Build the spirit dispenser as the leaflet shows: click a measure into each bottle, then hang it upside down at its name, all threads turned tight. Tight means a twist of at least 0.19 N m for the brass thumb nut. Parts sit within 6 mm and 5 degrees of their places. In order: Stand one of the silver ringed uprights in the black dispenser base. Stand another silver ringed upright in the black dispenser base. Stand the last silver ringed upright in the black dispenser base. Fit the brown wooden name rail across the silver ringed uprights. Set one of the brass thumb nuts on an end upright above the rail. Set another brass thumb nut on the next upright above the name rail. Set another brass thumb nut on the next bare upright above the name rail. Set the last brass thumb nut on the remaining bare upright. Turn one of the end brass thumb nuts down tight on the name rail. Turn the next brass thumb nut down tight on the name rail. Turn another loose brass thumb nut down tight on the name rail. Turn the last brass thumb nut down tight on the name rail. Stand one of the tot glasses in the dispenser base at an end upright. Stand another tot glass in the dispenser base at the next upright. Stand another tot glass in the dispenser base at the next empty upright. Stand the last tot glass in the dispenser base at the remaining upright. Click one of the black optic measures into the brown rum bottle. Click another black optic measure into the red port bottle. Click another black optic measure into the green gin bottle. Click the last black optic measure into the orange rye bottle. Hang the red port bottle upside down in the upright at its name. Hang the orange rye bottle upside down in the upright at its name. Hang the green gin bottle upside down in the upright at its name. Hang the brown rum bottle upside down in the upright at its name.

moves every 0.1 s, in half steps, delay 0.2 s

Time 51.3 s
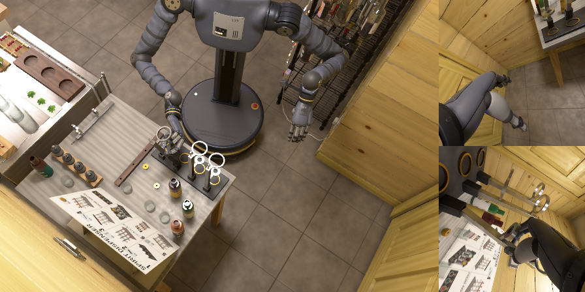C565 R464820394443516419579484441009t517534624i524559625m507557625r490542556l480538554e431832513 L594829425500600500523500597096t515512623i521394624m504394625r487393622l472396602e650815502

R521508503498500515500
R531508504497500518500
R533508503498500520500
R533510503498500520500
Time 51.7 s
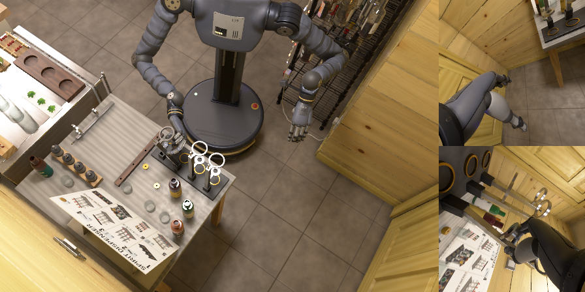C565 R467821394442510419580490441009t517534624i524559625m507557625r490542556l480538554e432832512 L594829425500600500523500597096t515512623i521394624m504394625r487393622l472396602e650815502

R527510502498500515500
R522508500498500511500
R513502501
R506498501499500503500
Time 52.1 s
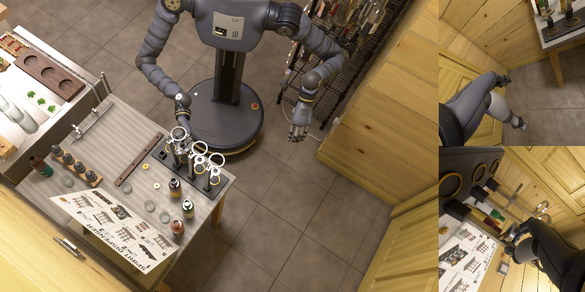C565 R473822395441501419581500441009t516534624i524558625m507558625r490542556l480538554e436834511 L594829425500600500523500597096t515512623i521394624m504394625r487393622l472396602e650815502

R500498500500500500500
R500498500
R500500500
R500506500
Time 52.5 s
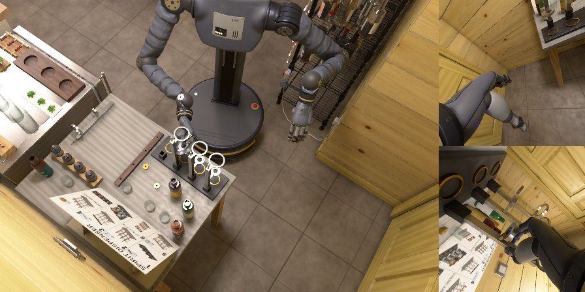C565 R474822395441500419581502441009t516534624i524558625m507558625r490542556l480538554e437835511 L594829425500600500523500597096t515512623i521394624m504394625r487393622l472396602e650815502

R500514500
R500524500
R500528500
R501522502
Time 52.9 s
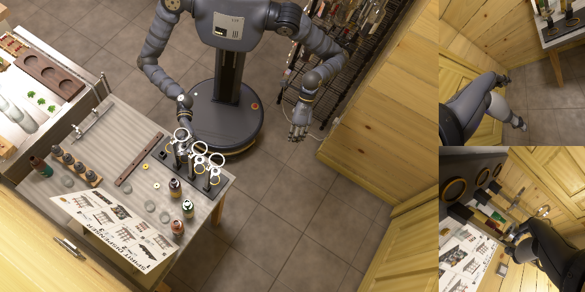C565 R474825395441500419581502441009t516534624i524558625m507558625r490542556l480538554e438835512 L594829425500600500523500597096t515512623i521394624m504394625r487393622l472396602e650815502

R500514500
hold
hold
R500502500
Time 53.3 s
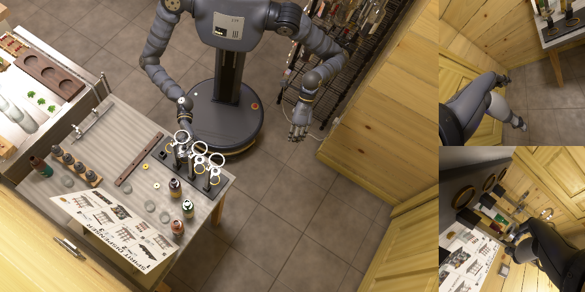C565 R474829395441500419581502441009t516534624i524558625m507558625r490542556l480538554e440837514 L594829425500600500523500597096t515512623i521394624m504394625r487393622l472396602e650815502

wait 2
Rt503530486i497485494m499484492l499500500
Rt501500500i500499500m500499500l500500501
Rt500499500i500502500m499501500l501500500
Rt499498500i500503500m498503500l501500500
Rt500498499i500504499m499504499
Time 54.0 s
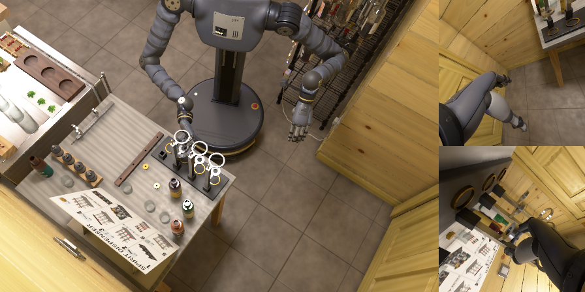C565 R474829395441500419581501441012t516532624i525559626m508558626r490542556l479538554e440837514 L595829425500600500523500597096t515512623i521394624m504394625r487393622l472396602e650815502

Rt500494500i500508500m500508500r500499502l500500501
R500500500t500492500i499509500m499509500r500497503l500501503
Rt499494500i499506500r500499506l500500503
Rt499498500r500499504
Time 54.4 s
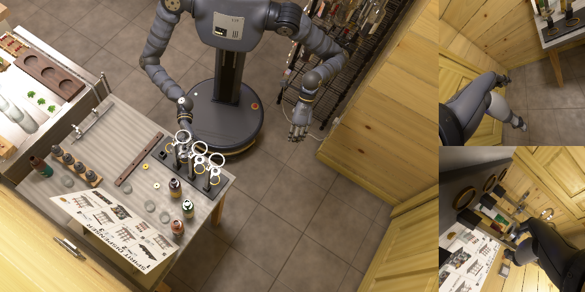C565 R474829395441500419581502441022t516528624i525565625m507565625r490542557l479538555e440837514 L594829425500600500523500597096t515512623i521394624m504394625r487393622l472396602e650815502

Rr500500503l500500502
Rr500500502
Rr500500502
Rr500500502l500501501
Rr500500502
Rr500500502
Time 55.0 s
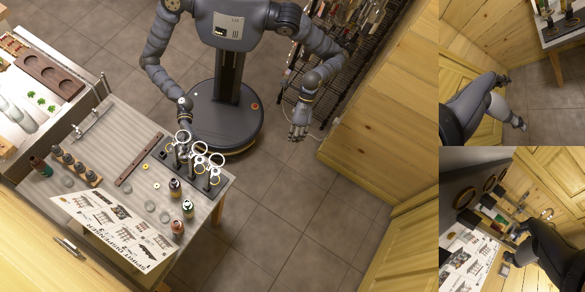C565 R474829395441500419581502441031t515524624i524569625m506570625r490540564l479538558e440837514 L594829425500600500523500597096t515512623i521394624m504394625r487393622l472396602e650815502

Rr500500502l501501501
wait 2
R506500510
R515500519
R525500536
R536500548
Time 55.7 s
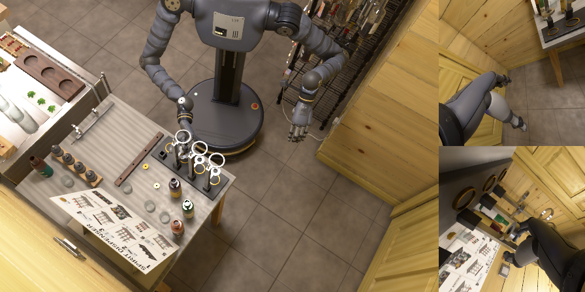C565 R475829395441500419581502441031t515524624i524569625m506570625r490540566l479539560e440837514 L594829425500600500523500597096t515512623i521394624m504394625r487393622l472396602e650815502

R540498555
R539498558502500499500
R528502558510502496500
R508502557520504490500e490500521
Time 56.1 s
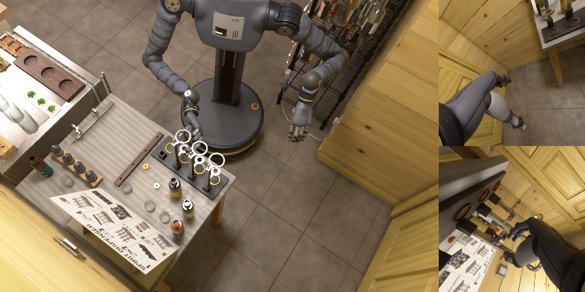C565 R482829405441500419581501441031t515524624i524569625m506570625r490540566l479539560e443840520 L594829425500600500523500597096t515512623i521394624m504394625r487393622l472396602e650815502

R472504549531508485500e466488510
R438508540540510484500
R415510526542510485500
R402510517541508486500
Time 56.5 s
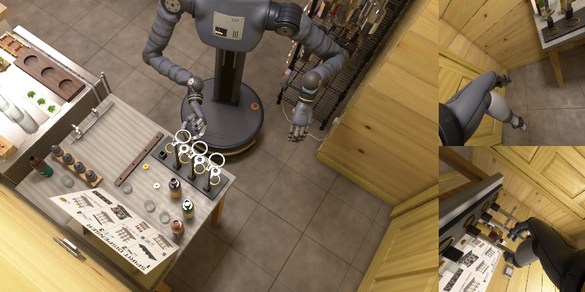C565 R483830418439516422579505439031t515524624i524569625m506570625r490540566l479539560e441840525 L595829425500600500523500597096t515512623i521394624m504394625r487393622l472396602e650815502

R400508514536508486500
R399508512535508487500
R399506512534508486500
R398506515533508484500
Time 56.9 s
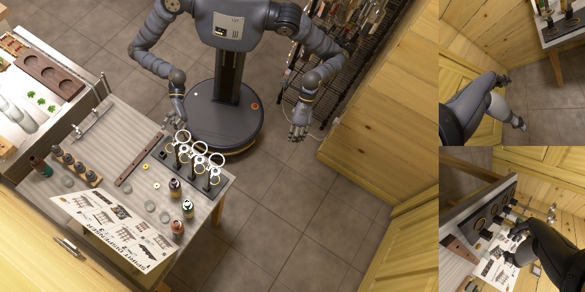C565 R462834423438544435576515437031t515524624i524569625m506570625r490540566l479539560e425831525 L594829425500600500523500597096t515512623i521394624m504394625r487393622l472396602e650815502

R398504518530506481500
R398502518528506480500
R398500518525504479500
R398498522525504477500
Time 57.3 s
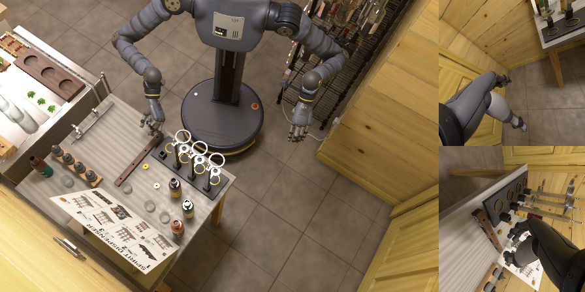C565 R440836427441565452575522438031t515524624i524569625m506570625r490540566l479539560e410817529 L594829425500600500523500597096t515512623i521394624m504394625r487393622l472396602e650815502

R397496525524502475500e468446525
R398494527522502474500
R401492530521502473500
R400490533521504470500
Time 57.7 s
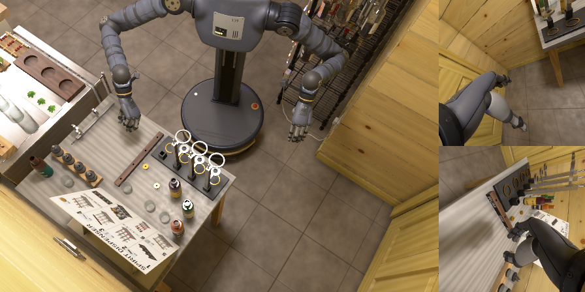C565 R417836432453582467577521440031t515524624i524569625m506570625r490540566l479539560e401803535 L594829425500600500523500597096t515512623i521394624m504394625r487393622l472396602e650815502

R400488533520504468500
R402488536519502467500
R409498536521502465500
R420508534522502464500
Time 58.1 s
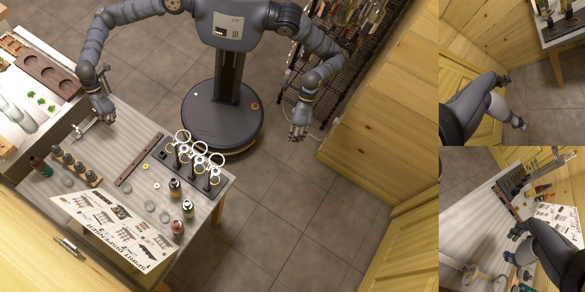C565 R395834440472594482580512441031t515524624i524569625m506570625r490540566l479539560e397796537 L594829425500600500523500597096t515512623i521394624m504394625r487393622l472396602e650815502

R445514525519502474500
R469516515514502484500
R488512508510500494500
hold
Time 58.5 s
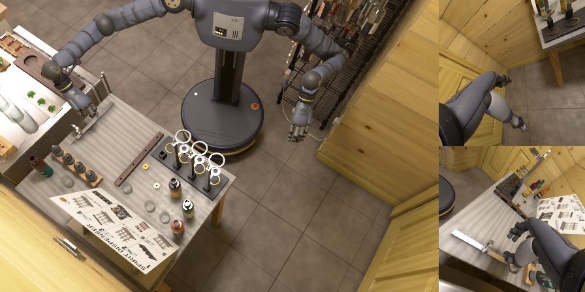C565 R379835448497600496580500441031t515524624i524569625m506570625r490540566l479539560e398795528 L594829425500600500523500597096t515512623i521394624m504394625r487393622l472396602e650815502

hold
hold
hold
R500512500
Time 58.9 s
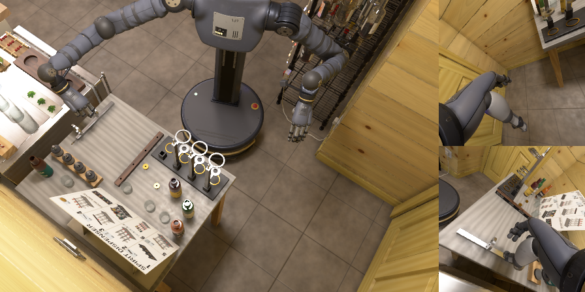C565 R377836449500600500581500441031t515524624i524569625m506570625r490540566l479539560e398795525 L594829425500600500523500597096t515512623i521394624m504394625r487393622l472396602e650815502

R500524500
R500544500
R500560500
R500570500
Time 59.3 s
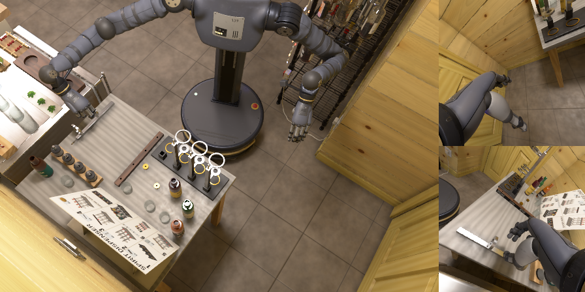C565 R377840449500600500580500441031t515524624i524569625m506570625r490540566l479539560e399796524 L594829425500600500523500597096t515512623i521394624m504394625r487393622l472396602e650815502

R500570500
R500560500
R500548500
R500532500
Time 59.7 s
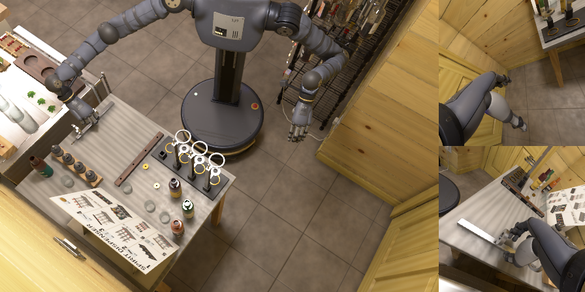C565 R377855449500600500581500441031t515524624i524569625m506570625r490540566l479539560e401801523 L594829425500600500523500597096t515512623i521394624m504394625r487393622l472396602e650815502

R500518500
hold
hold
R500500500
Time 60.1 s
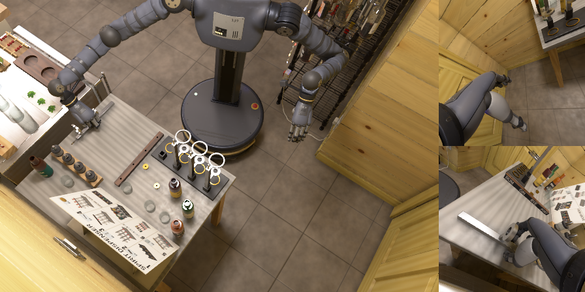C565 R377862449500600500580500441031t515524624i524569625m506570625r490540566l479539560e403804521 L594829425500600500523500597096t515512623i521394624m504394625r487393622l472396602e650815502

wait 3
Rt500504500i500496500m500495500
hold
Rm500495500
Rt500503500i500496500m500495500
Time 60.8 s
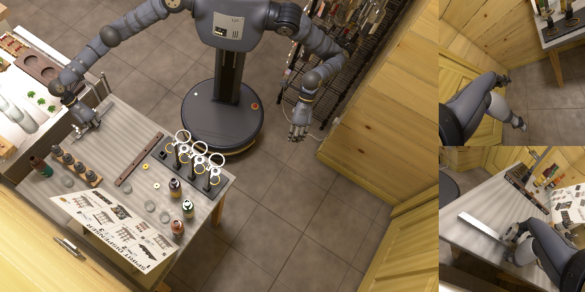C565 R377862449500600500580500441027t515526624i524568625m506567625r490540566l479539560e403804521 L594829425500600500523500597096t515512623i521394624m504394625r487393622l472396602e650815502

Rm500495500
Rt500503500i500496500m500495500
Rt500503501i500496501m500495500
Rt500503501m501500500
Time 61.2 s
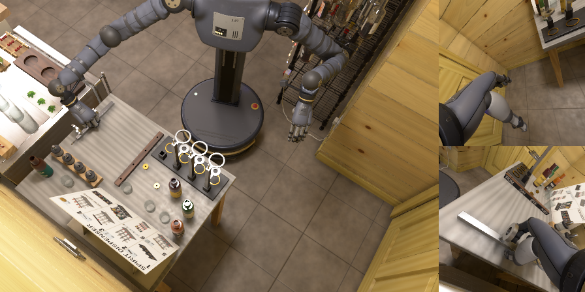C565 R377862449500600500580500441018t515529624i524563625m506561625r490540566l479539560e403804521 L594829425500600500523500597096t515512623i521394624m504394625r487393622l472396602e650815502

Rt500501500i500495500
Rt500499499i500493499
Rt501512497i499493498m499494498
Rt504535485i497484493m498483492r500500498l500500498
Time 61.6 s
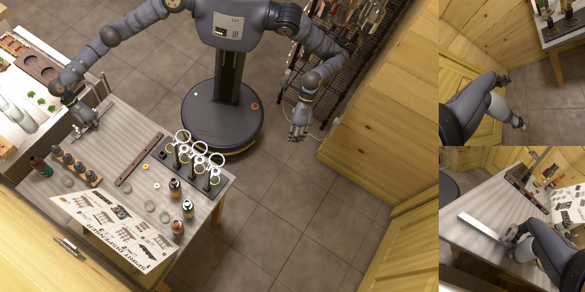C565 R377862449500600500580500441015t515531625i524559626m507561626r490540566l479539560e403804521 L594829425500600500523500597096t515512623i521394624m504394625r487393622l472396602e650815502

Rt508552468i495476487m498475485r500500497
Rt510555462i494471484m499474483l500500497
Ri494471484r500500497
Rm499473483r500500497l501500498
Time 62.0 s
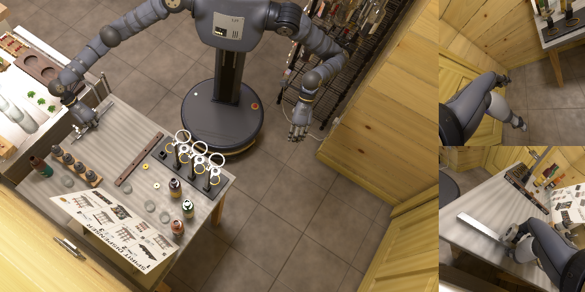C565 R377862449500600500580500441009t515534624i523558626m505558625r490540564l479539558e403804521 L594829425500600500523500597096t515512623i521394624m504394625r487393622l472396602e650815502

Rt509552463r500500497l501501498
Rr500500497l501501498
Rr500500497l500500498
Rl500500498
Ri494470483r499501498l500500498
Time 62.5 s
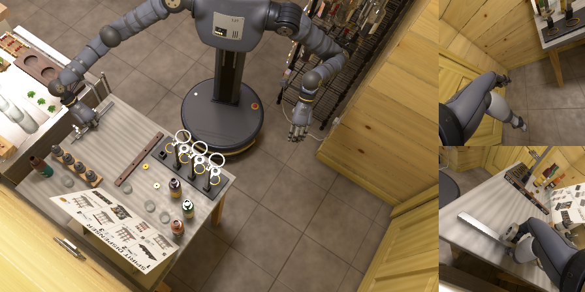C565 R377862449500600500580500441009t515534624i524558626m506558625r491540560l479540555e403804521 L594829425500600500523500597096t515512623i521394624m504394625r487393622l472396602e650815502

hold
hold
Rr500501499l500501499
hold
hold
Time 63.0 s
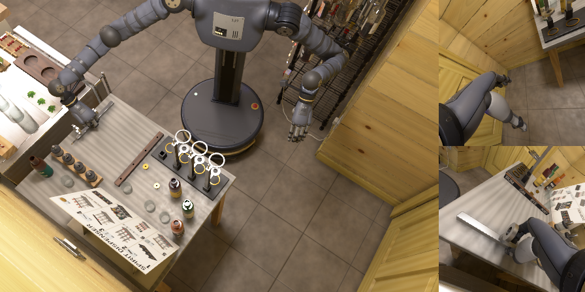C565 R377862449500600500580500441009t515534624i524558626m506558625r490541557l479541552e403804521 L594829425500600500523500597096t515512623i521394624m504394625r487393622l472396602e650815502

Rr500501499l502497502
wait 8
R502490499
R502480499498500501500
R511462495496502505500
R524446489494506509500
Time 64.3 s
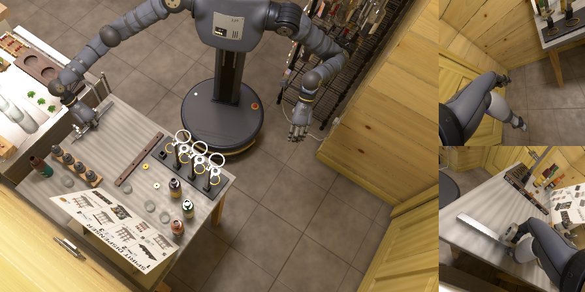C565 R377860448500600500581500441009t515534624i524558626m506558625r490542557l480538554e403804521 L594829425500600500523500597096t515512623i521394624m504394625r487393622l472396602e650815502

R544440477492510517500
R564444466489514524500
R580452461486516526500
R588456456482516528500e492486531
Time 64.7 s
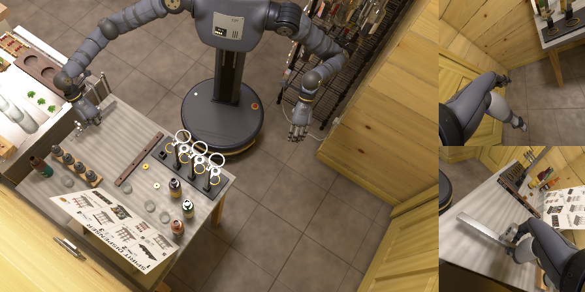C565 R384849444489599495577505436009t515534624i524558626m506558625r490542557l480538554e400802529 L594829425500600500523500597096t515512623i521394624m504394625r487393622l472396602e650815502

R592460455479514530500e496492517
R591462456474512531500e504508502
R592462458472510530500
R590460459469508529500
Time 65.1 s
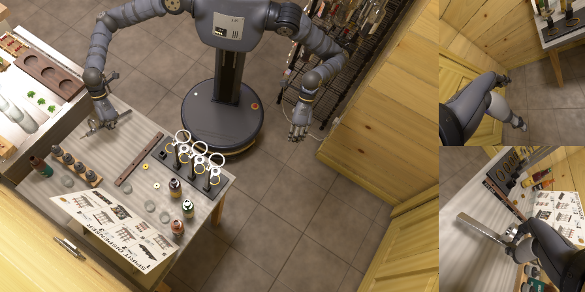C565 R402840434466593484567512426009t515534624i524558626m506558625r490542557l480538554e399800536 L594829425500600500523500597096t515512623i521394624m504394625r487393622l472396602e650815502

R586456460465504527500
R584456461462498526500
R581456460460494526500
R580454461457492525500
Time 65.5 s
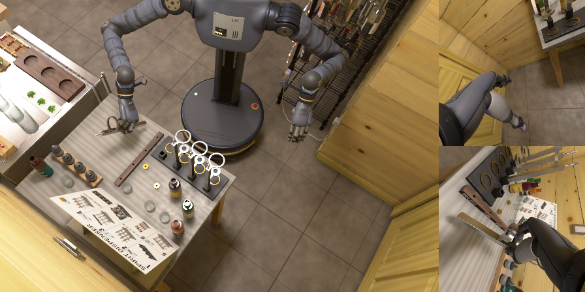C565 R421831425446577465561506421009t515534624i524558626m506558625r490542557l480538554e403807532 L594829425500600500523500597096t515512623i521394624m504394625r487393622l472396602e650815502

R579454459454488525500
R576458459454484525500
R570470460454484525500
R562482463456484523500
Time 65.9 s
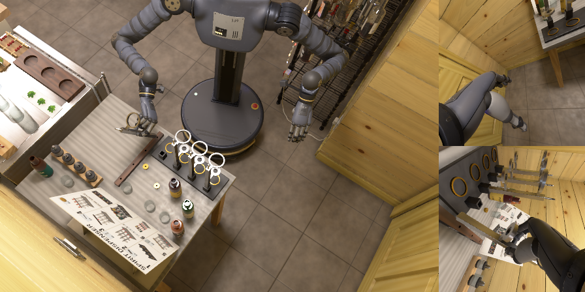C565 R439820414438549439567492426009t515534624i524558626m506558625r490542557l480538554e412819526 L594829425500600500523500597096t515512623i521394624m504394625r487393622l472396602e650815502

R545496474467488519500
R527504483480492513500
R512504492490496506500
R502502499
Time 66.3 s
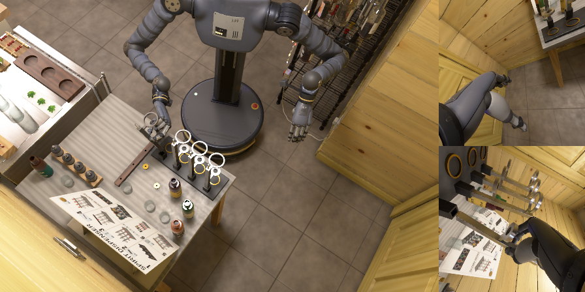C565 R451816407440520423576484437009t515534624i524558626m506558625r490542557l480538554e423830525 L594829425500600500523500597096t515512623i521394624m504394625r487393622l472396602e650815502

hold
hold
hold
R498504501499498498500
R498510501498496497500
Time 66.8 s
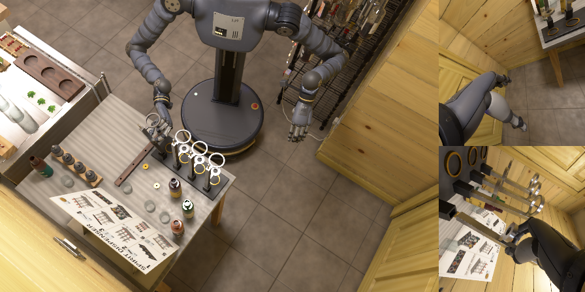C565 R452816406440517421577484438009t515534624i524558626m506558625r490542557l480538554e425831526 L594829425500600500523500597096t515512623i521394624m504394625r487393622l472396602e650815502

R499512503
R501508502
R500504500
R500504500
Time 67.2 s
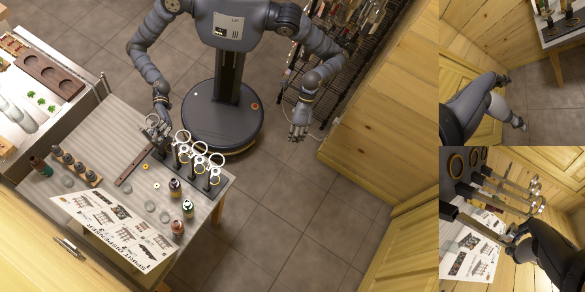C565 R451818406442517420578482440009t515534624i524558626m506558625r490542557l480538554e425832528 L594829425500600500523500597096t515512623i521394624m504394625r487393622l472396602e650815502

R496504500
R493502500
R491500501
R491500501
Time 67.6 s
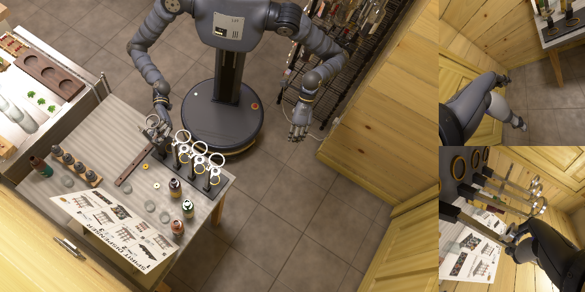C565 R451819406442517420578482440009t515534624i524558626m506558625r490542557l480538554e426832528 L594829425500600500523500597096t515512623i521394624m504394625r487393622l472396602e650815502

R490500499
R490500499
R491500501
R493500500501500502500
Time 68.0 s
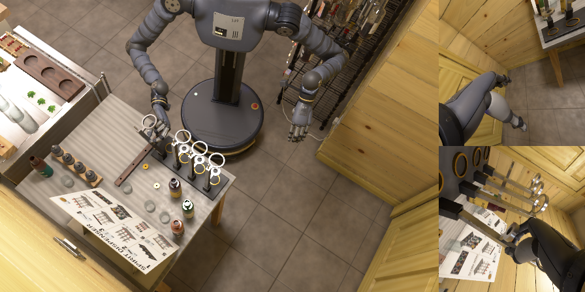C565 R449820406442517420578482440009t515534624i524558626m506558625r490542557l480538554e425831529 L594829425500600500523500597096t515512623i521394624m504394625r487393622l472396602e650815502

R498504501500500504500
R508506502499500510500
R521508503498500515500
R531506504497500518500
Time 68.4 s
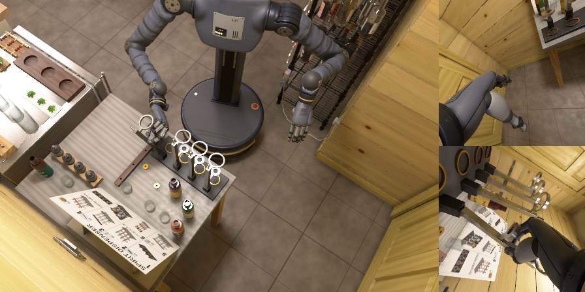C565 R448820406442516420578483440009t516534624i524558626m506557625r490542557l480538554e424831529 L594829425500600500523500597096t515512623i521394624m504394625r487393622l472396602e650815502

R534508502498500520500
R534510502498500520500
R527510502498500515500
R520506502499500513500
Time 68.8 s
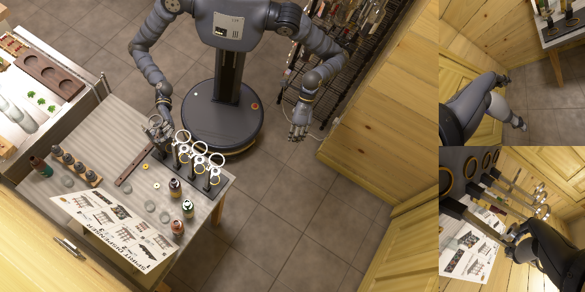C565 R454821407440507420580492440009t516534624i524558626m506557625r490542557l480538554e428834529 L594829425500600500523500597096t515512623i521394624m504394625r487393622l472396602e650815502

R510500501
hold
hold
hold
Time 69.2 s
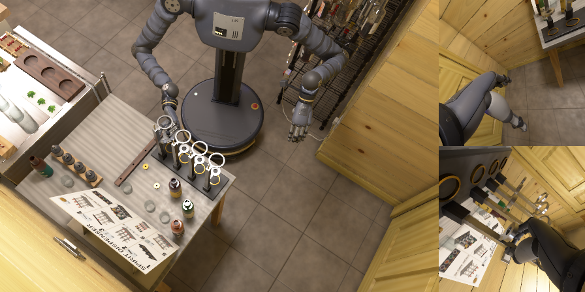C565 R458822407440501420580499440009t515534624i524558626m506558625r490542557l480538554e431836528 L594829425500600500523500597096t515512623i521394624m504394625r487393622l472396602e650815502

R503506501
R503516501
R500524500
R500528500499500498500
R501522502
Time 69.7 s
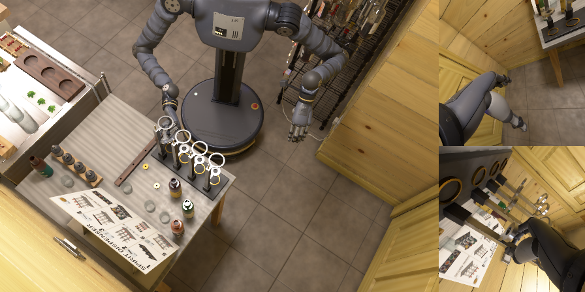C565 R459824407440501420580499440009t515534624i524558625m506558625r490542557l480538554e432836529 L594829425500600500523500597096t515512623i521394624m504394625r487393622l472396602e650815502

R498514501
R500506500
hold
hold
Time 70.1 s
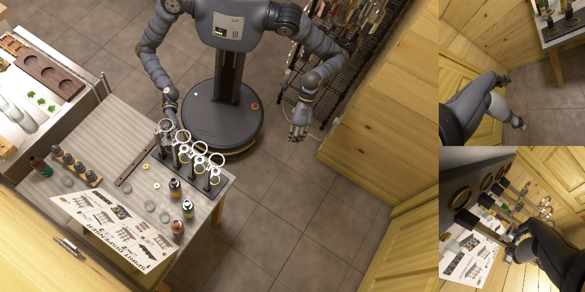C565 R458829407440501420580498440009t515534624i524558625m506558625r490542557l480538554e435838531 L594829425500600500523500597096t515512623i521394624m504394625r487393622l472396602e650815502

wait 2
Rt504530486i497484493m499485492l500500501
Rt501500500i500499500m500499500l500500501
Rt500499500i500501500m500501500l501500500
Rt500498500i500503500m501503500l501500500
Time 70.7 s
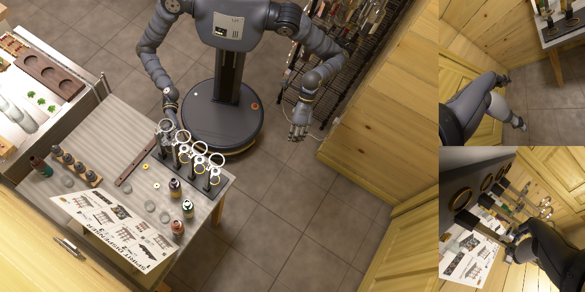C565 R459829407440501420580498440010t515533624i524558626m505558625r490542557l479538554e435838531 L594829425500600500523500597096t515512623i521394624m504394625r487393622l472396602e650815502

Rt500498500i500504500m500504500
Rt501494500i500508500m500508500r500499502l500500501
Rt501492500i499509500m501510500r500499504l500500502
Rt500495500m501506500l500501504
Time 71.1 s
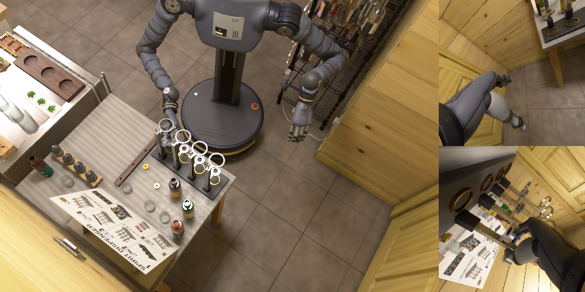C565 R459829407440501420580498440017t514530624i524562626m505562625r490542557l479538554e435838531 L594829425500600500523500597096t515512623i521394624m504394625r487393622l472396602e650815502

Rt500498500r500499506
Rl500500503
Rr500499505
Rr500500502l500500501
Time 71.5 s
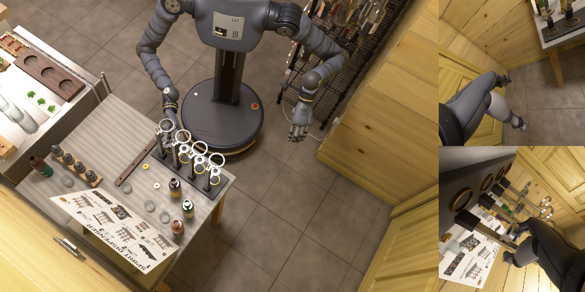C565 R459829407440501420580498440031t515524624i523570626m506569625r490540562l479539558e435838531 L594829425500600500523500597096t515512623i521394624m504394625r487393622l472396602e650815502

Rr500500502l500501501
hold
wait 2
R505500508t500499500i500501500m500502500
R515500519
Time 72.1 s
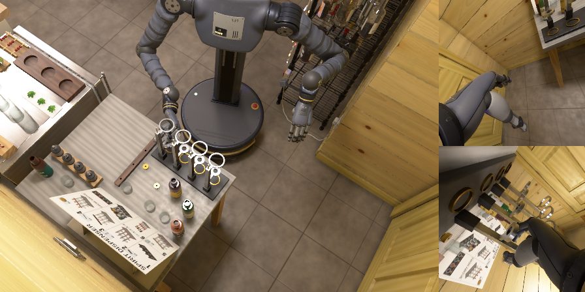C565 R459829407440501420580498440031t515524624i523570626m506569625r490540566l479539560e435838531 L594829425500600500523500597096t515512623i521394624m504394625r487393622l472396602e650815502

R527500535
R535500547
R539498554
R538498556
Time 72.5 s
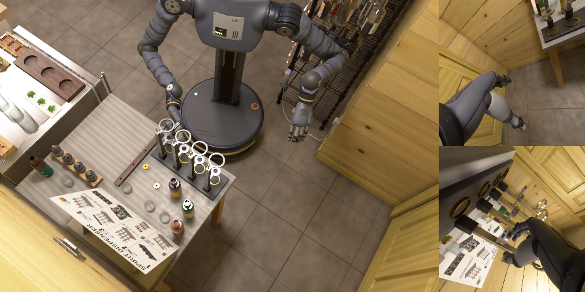C565 R463829413440501420580498440033t515523624i523571626m506571625r490540566l479539560e437839534 L594829425500600500523500597096t515512623i521394624m504394625r487393622l472396602e650815502

R525500558503502498500
R503502557510504496500
R467504545516504492500
R433506529525506487500
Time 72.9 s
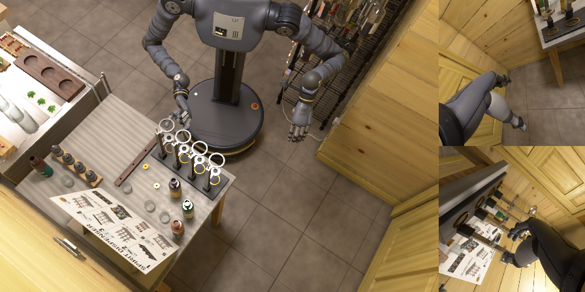C565 R469829425439504421579499439033t515523624i523571626m506571625r490540566l479539560e441841544 L595829425500600500523500597096t515512623i521394624m504394625r487393622l472396602e650815502

R413510508533506481500
R406514491539504475500
R413512475543504470500
R424512463545504467500
